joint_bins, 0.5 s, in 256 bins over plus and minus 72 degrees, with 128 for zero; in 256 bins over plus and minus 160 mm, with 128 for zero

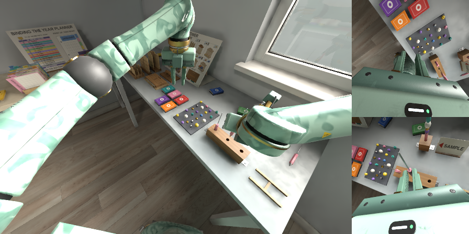R joints 121 37 -111 139 -163 113 -96, 482 -167 149, 63 -17 -76, -28 -96 -2, 12. L joints 104 5 -65 55 130 -141 103, 630 61 218, 1 0 -100, 1 -100 0, 26. Torso joints 206. Base. Camera 205 11 477, 66 9 -74, 14 -99 0

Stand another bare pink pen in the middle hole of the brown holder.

138 120 112 130 127 120 143 18 128 128 128 128 128 128 128 61 128 128 128 128
